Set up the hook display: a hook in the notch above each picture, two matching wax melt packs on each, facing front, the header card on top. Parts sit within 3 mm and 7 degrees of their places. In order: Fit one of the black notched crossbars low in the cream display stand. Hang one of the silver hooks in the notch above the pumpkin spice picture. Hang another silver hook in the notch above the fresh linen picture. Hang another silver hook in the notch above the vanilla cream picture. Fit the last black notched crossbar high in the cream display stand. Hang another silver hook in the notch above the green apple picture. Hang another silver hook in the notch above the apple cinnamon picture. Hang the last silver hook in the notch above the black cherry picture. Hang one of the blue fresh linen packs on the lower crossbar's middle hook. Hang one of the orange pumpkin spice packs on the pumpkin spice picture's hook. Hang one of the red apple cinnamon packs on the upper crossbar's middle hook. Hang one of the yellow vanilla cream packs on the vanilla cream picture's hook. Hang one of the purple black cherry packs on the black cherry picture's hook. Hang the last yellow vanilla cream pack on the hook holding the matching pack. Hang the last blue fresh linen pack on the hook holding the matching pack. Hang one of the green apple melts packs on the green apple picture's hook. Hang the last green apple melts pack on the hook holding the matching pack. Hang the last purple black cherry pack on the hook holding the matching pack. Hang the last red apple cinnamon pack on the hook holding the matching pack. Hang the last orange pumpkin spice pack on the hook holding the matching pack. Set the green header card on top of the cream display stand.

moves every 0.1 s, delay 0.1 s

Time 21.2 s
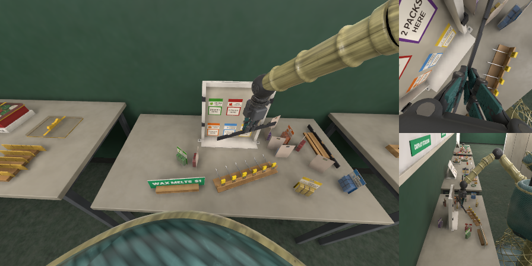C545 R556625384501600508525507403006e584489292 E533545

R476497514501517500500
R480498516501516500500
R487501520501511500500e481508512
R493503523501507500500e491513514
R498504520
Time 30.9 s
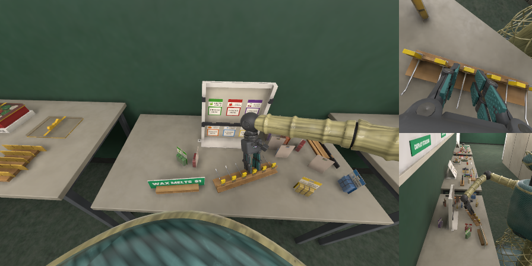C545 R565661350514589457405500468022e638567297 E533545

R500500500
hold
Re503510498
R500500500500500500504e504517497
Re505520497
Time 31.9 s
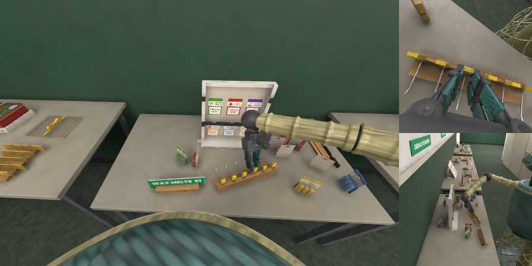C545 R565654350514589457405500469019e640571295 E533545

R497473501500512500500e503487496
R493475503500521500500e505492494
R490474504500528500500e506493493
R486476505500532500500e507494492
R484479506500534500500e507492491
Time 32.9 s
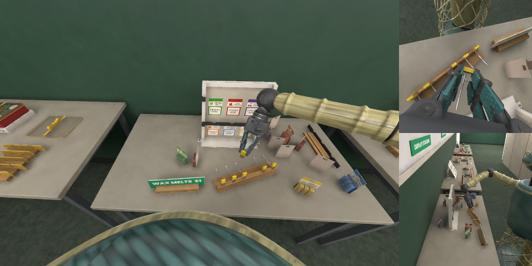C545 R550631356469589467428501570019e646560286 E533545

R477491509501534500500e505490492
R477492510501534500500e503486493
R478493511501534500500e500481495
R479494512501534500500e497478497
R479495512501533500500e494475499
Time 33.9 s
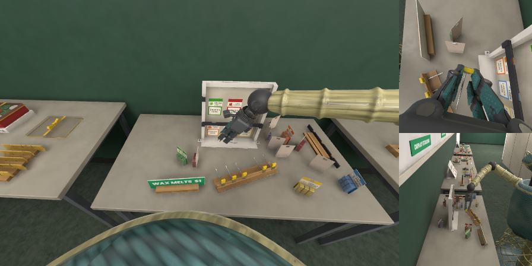C545 R528624369461590518543501590019e640536285 E533545

R488497517500532499500e459451511
R489498518500532499500e452452512
R490499520500533499500e447455513
R491499521500534499500e444461513
R492500522500534499500e444469514
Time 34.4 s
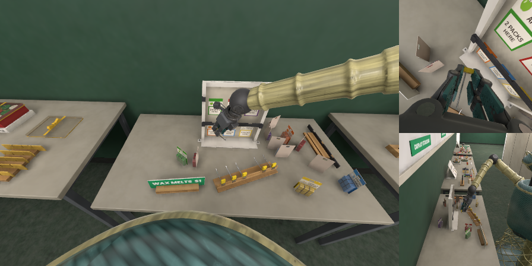C545 R522623380479591537587500549019e617511292 E533545

R493500522500533500500e446478514
R495501523500529500500e454487514
R498503524500522499500e465497515
R499504523501514500500e478504513
R500503519501507500500e489507510
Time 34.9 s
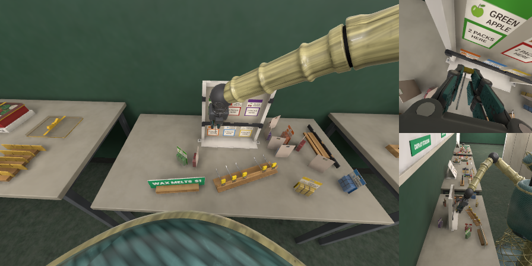C545 R519624392500591541600500499019e591501300 E533545

R500502512
hold
R500500501
hold
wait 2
R501502505
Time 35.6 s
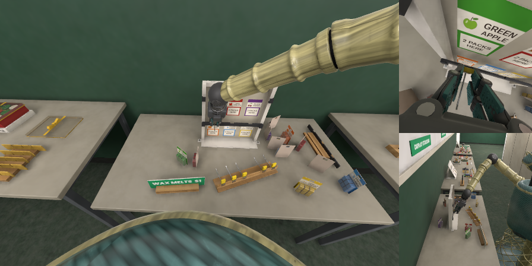C545 R519625397502591542600500495019e588504303 E533545

R502504509
R503505508
R502504505
R500507502
R498512501
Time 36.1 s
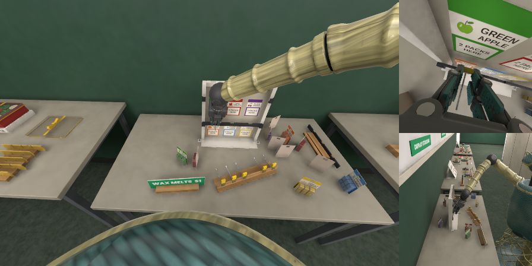C545 R520627400502591542600500495019e588506305 E533545

R495510501
R494504501
R497503500
R502502500
R503502499
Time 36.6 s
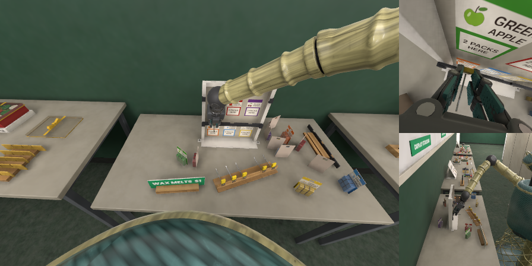C545 R519631400502591542600500495019e586507306 E533545

R502503499e505504501
Re504504501
hold
hold
R501501500
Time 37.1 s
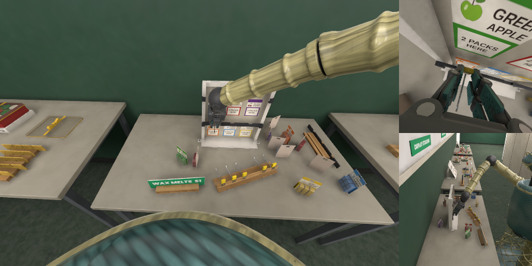C545 R520632400502591542600500495019e587508306 E533545

R501501500500500500511
hold
hold
R499500500
R498498499
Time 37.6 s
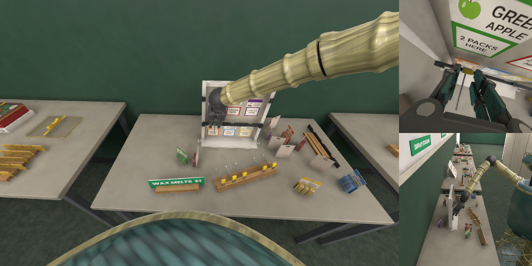C545 R520632400502591542600500495030e587508306 E533545

R499491495
R499483489
R499481480500499500500
R499485472500497500500
R500491475500488500500e521492485
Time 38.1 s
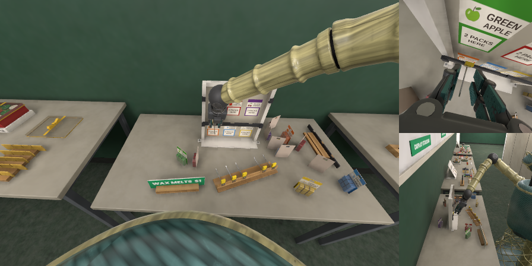C545 R519625394501590543600500497030e588503302 E533545

R500496480499478500506e535506489
R502499484499472501500e543515490
R501499487500469501500e547523491
R501499487500467500500e549530492
R502499487500467500500e549537493
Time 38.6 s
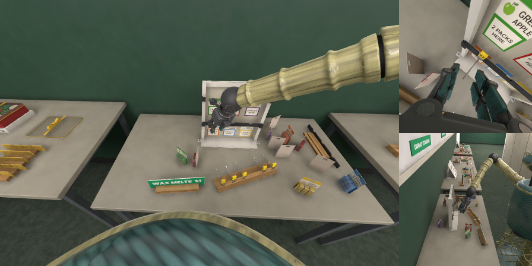C545 R520623383480590538588500548036e611509295 E533545

R503500487500468501500e547542494
R504500487500468501500e544546494
R504500488500468501500e538548496
R504500488500467501500e532548497
R505501488500467501500e524545499
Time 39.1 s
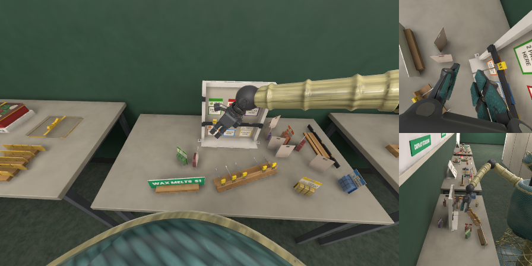C545 R522623376462590521550500587036e629528292 E533545

R506502487500467500500e518540500
R508502488500467500500e513536501
R508502488500468501500e507530503
R509503489500468501500e503527505
R511504488500467500500e501525506
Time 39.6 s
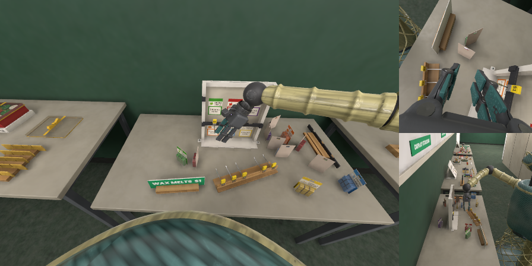C545 R526624369456590495490500599036e639549292 E533545

R513505489500467500500e498520507
R515506490499468500500e496514507
R517508490499468500500e495514508
R517509490500468500500e494512508
R517511490500467500500e493509508
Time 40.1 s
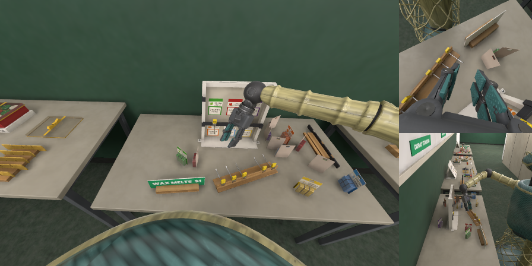C545 R535627363466589470434500575036e638560295 E533545

R516513490500467499500e492509509
R516514490500468499500e491506509
R516516490500468499500e492506508
R514519490500468499500e492507508
R512521490500468499500e492507508
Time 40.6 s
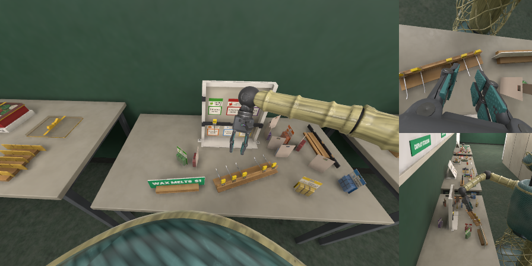C545 R544635357489589456402499522036e635565299 E533545

R511522490500469499500e494507506
R510522491500472499500e495506505
R507521491500479499500
R505520492500486500500
R503516493500492500500
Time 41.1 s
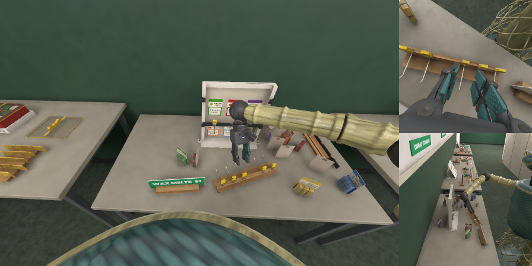C545 R549648352512589456404500473036e632569302 E533545

R502512494
R501506497
R500502499
hold
hold
R501505497e501506499
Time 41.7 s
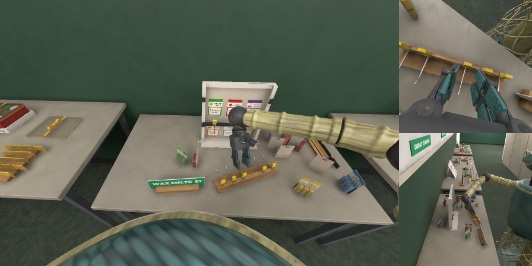C545 R550652350514589457405500468036e632571302 E533545

R503512494e505510496
R504516491e506510497
R503516491e505507496
R502515492e504508498
R502510495500500500476
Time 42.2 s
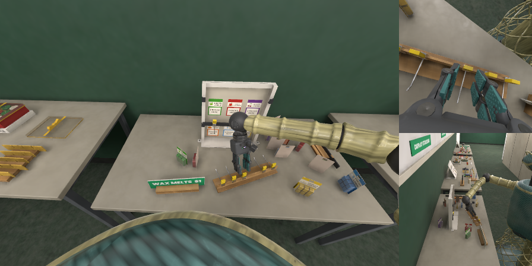C545 R551659346514589457405500468036e635575300 E533545

hold
hold
hold
R500498500
R500489500
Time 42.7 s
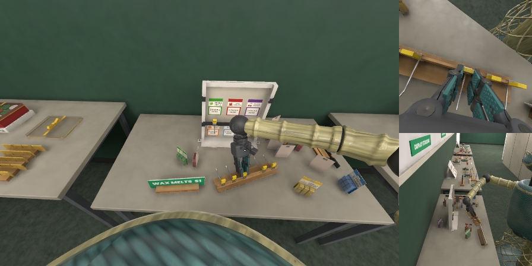C545 R552660345514589457405500468019e635575300 E533545

R499479500500501500500
R498473499500506500500e505488495
R499471499499513500500e507490493
R499473500499521500500e510491490
R498476502500528500500e514492486
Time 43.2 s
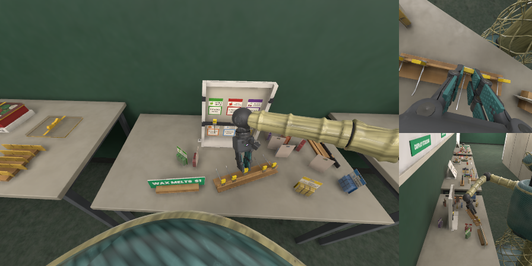C545 R551648345508589455402500482019e638569296 E533545

R498477502500532500500e515492484
R498477503500533500500e516490482
R497478503501532500500e517493481
R497478504501532500500
R496479505500533500500
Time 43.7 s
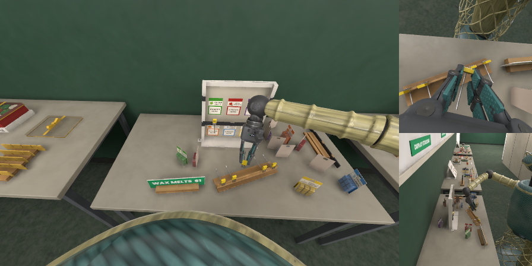C545 R550636346484589458407500536019e645565289 E533545

R496480506500533500500e514490481
R496480508501533500500
R496481509501533500500
R495482511500533500500e509485484
R494484513500532500500e507486486
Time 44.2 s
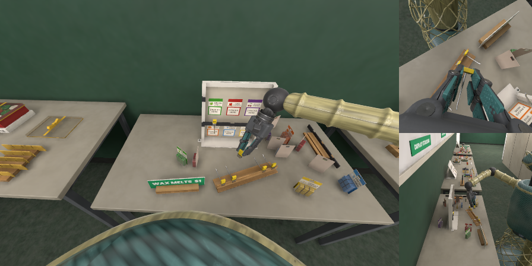C545 R548625350463590476446500584019e652557278 E533545

R494487516500532500500e503483490
R494489519500533500500e500480493
R494492521501533500500e497476495
R495496521501533499500e494474498
R496498522500533499500
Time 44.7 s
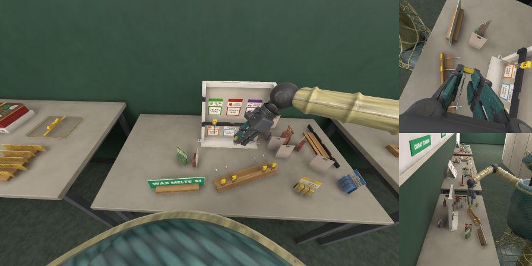C545 R545618360456590502507500600019e653546274 E533545

R497499523500533500500
R498501522500533499500e482467506
R499503522500533499500e478466508
R499504522500533499500e473463511
R500505522500533499500e468463514
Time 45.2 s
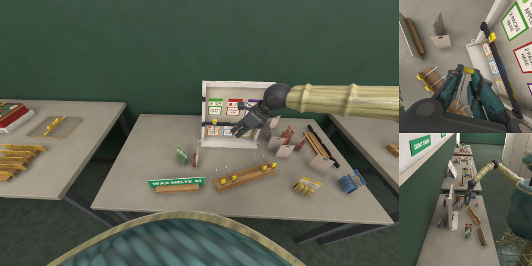C545 R543618374468590529569501572019e641525278 E533545

R500506522500533499500e464465517
R501507522500533499500e461469519
R502507522500532498500e460474521
R502507522500531498500e461482522
R501507523500526499500
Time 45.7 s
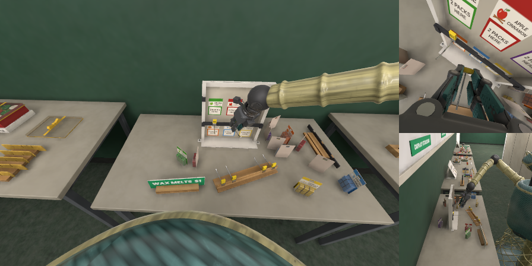C545 R544622386491591541598501519019e622511288 E533545

R501507524500518499500
R501506521500510499500
R501505515
R501502507
hold
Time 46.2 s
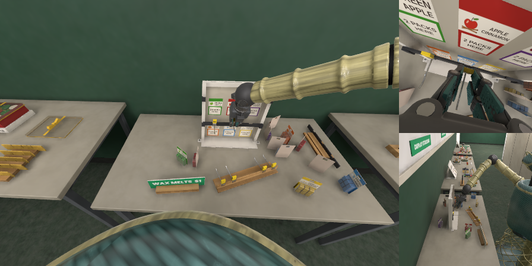C545 R544625396502591542600500495019e613512295 E533545

hold
hold
R501503504
R503505508e503509504
R502505508501500501500e503509504
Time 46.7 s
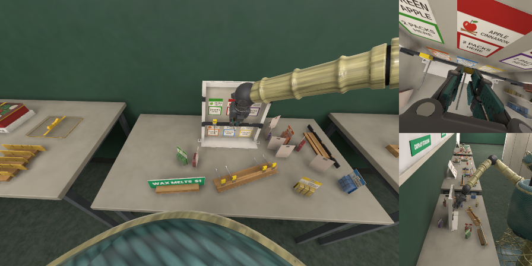C545 R545626397502591542600500495019e614514296 E533545

R501504505
R500508501
R499512501
R496510501
R494503501
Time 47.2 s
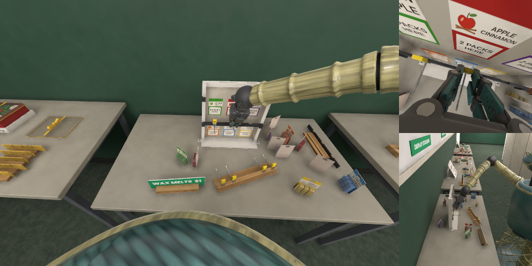C545 R545630399501590543600501495019e613516298 E533545

R497501500
R501501500
R502503500
R502503500
R501502500
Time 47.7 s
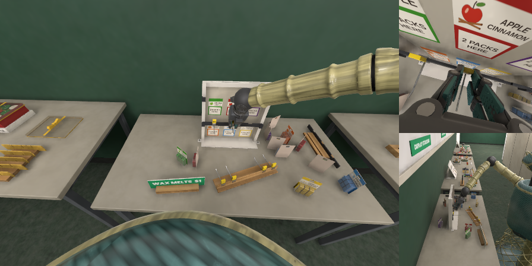C545 R545632399501590543600501495019e613516298 E533545

hold
hold
R501501500499500499511
hold
hold
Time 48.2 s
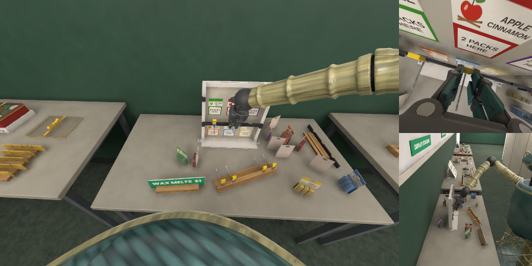C545 R545632399502591542600500496030e612516298 E533545

hold
R500494497e504499496
R498485492e506493491
R498481483
R498483473500498500500
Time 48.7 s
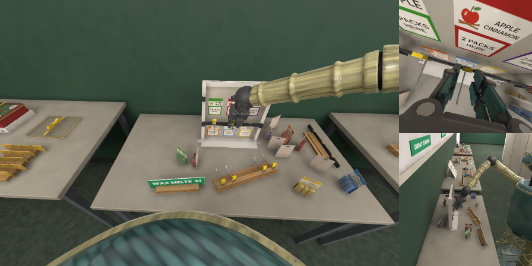C545 R545628396502590543600500495030e613515296 E533545

R499488471500491500500
R499493475500481501500e527501480
R500496479500472501506e536513480
R501497482500468500500e538521481
R501496483500467500500e539528482
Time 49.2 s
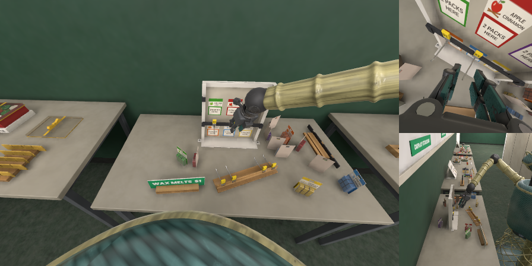C545 R544623382486590541594500534036e628514284 E533545

R501496483500466501500e539533482
R502497483500466501500e536538485
R504498483500466501500e533542487
R505499483499466501500e529542489
R506500483500466500500e523540492
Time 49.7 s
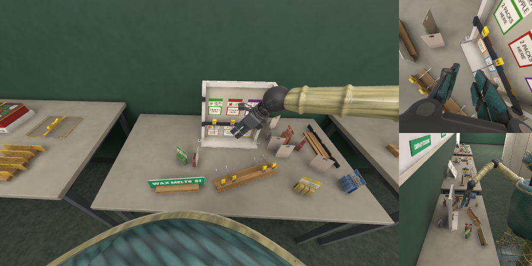C545 R546621373465590526560500580036e644529277 E533545

R508500484500466500500e519538494
R511501484500466501500
R516504485499467501500
R521507486499467501500e508528499
R524510489500467500500e505528502
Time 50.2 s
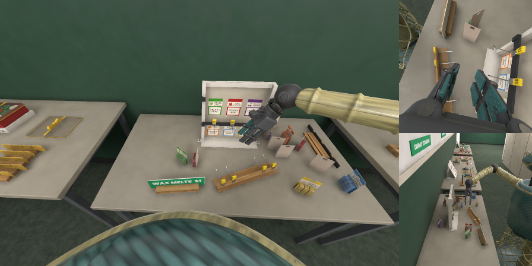C545 R554622363456590497494500600036e655551273 E533545

R526514492500466500500
R525516495499466500500
R521517497499467500500e494517513
R516517497500467500500e490516518
R514518498500466499500e488512519
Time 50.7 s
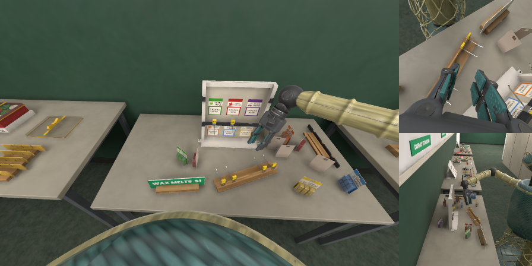C545 R567631360465589471436499577036e653562278 E533545

R512517500500466499500e486509520
R511517500499467499500e485507520
R510516500499467499500e485505519
R509516501500466499500e486505517
R508516502500466499500e485505518
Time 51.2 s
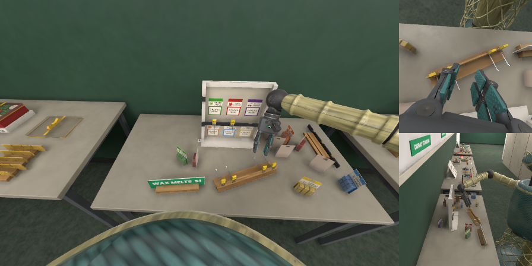C545 R573639360489589456403499523036e646566288 E533545

R507516502500466499500e485503517
R506517501500469499500e488502513
R505517499500474499500e493503507
R505516497500482499500e497503503
R503514495500491499500e500506501
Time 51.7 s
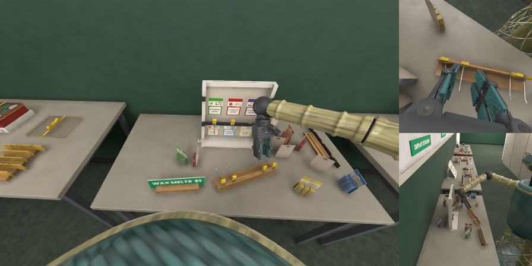C545 R576647360512589455404500473036e641568293 E533545

R502510496e502503498
hold
hold
hold
hold
